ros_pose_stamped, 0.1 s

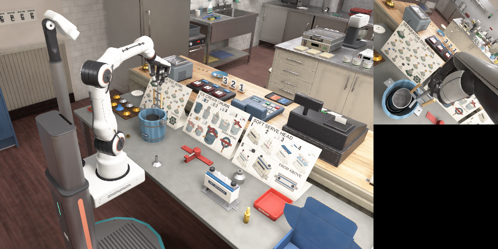R 525 214 396, 0 -2 -100, 97 23 0, 0, tips 22 56 176, 33 71 178, 8 76 178, -14 61 79, -31 60 72. Base. Camera -501 -1081 1133, 60 60 -53, 73 -69 4
pose: {position: {x: 0.5251, y: 0.2142, z: 0.3961}, orientation: {x: 0.620, y: 0.784, z: -0.007, w: 0.006}}
gripper: {position: 0.0000}
thumb: {thumb_x: 0.0218, thumb_y: 0.0557, thumb_z: 0.1761}
index: {index_x: 0.0333, index_y: 0.0714, index_z: 0.1780}
middle: {middle_x: 0.0080, middle_y: 0.0763, middle_z: 0.1779}
ring: {ring_x: -0.0142, ring_y: 0.0606, ring_z: 0.0794}
little: {little_x: -0.0313, little_y: 0.0596, little_z: 0.0720}
base: {forward: 0.0000, left: 0.0000, turn_left: 0.000}

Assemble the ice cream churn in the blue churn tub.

pose: {position: {x: 0.5167, y: 0.2454, z: 0.3705}, orientation: {x: 0.646, y: 0.763, z: -0.002, w: 0.008}}
thumb: {thumb_x: 0.0220, thumb_y: 0.0684, thumb_z: 0.1714}
index: {index_x: 0.0317, index_y: 0.0660, index_z: 0.1757}
middle: {middle_x: 0.0082, middle_y: 0.0691, middle_z: 0.1746}
ring: {ring_x: -0.0143, ring_y: 0.0606, ring_z: 0.0793}
little: {little_x: -0.0307, little_y: 0.0595, little_z: 0.0723}
base: {forward: -0.0001, left: 0.0001, turn_left: 0.001}
